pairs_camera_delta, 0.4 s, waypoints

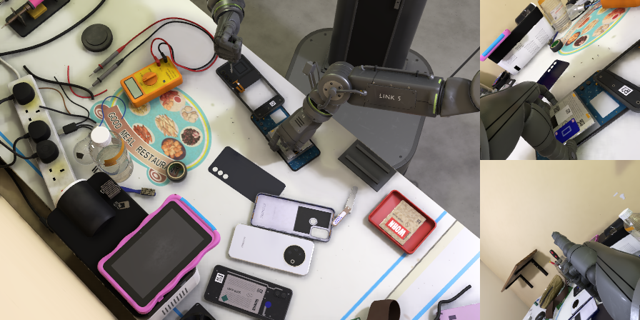R 21 -202 1337, 70 59 -39, -71 59 -38, 0, tips 59 78 67, 19 36 49, 5 34 43, -10 34 39, -23 30 41. L 108 -44 1504, 1 35 94, 81 -55 20, 39, tips 12 -4 97, 13 -74 97, 5 -38 53, -9 -35 47, -18 -34 43. Base. Camera 1380, -3 -39 -92

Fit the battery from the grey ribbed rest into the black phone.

R: position x=-1 y=+1 z=+0 rotation rx=+0.1 ry=+0.0 rz=+0.0 thumb thumb_x=-5 thumb_y=+3 thumb_z=+0 index index_x=-1 index_y=+1 index_z=-2 middle middle_x=+0 middle_y=+2 middle_z=+1 ring ring_x=+0 ring_y=+1 ring_z=+0 little little_x=+0 little_y=+1 little_z=-1 | L: position x=+0 y=+0 z=-1 rotation rx=-0.1 ry=-0.1 rz=+0.0 grip=-2 thumb thumb_x=+0 thumb_y=+0 thumb_z=+0 index index_x=+0 index_y=+1 index_z=+0 middle middle_x=+0 middle_y=+0 middle_z=+0 ring ring_x=+0 ring_y=+0 ring_z=+0 little little_x=+0 little_y=-1 little_z=+0 | base forward=+0 left=+0 turn_left=+0.0
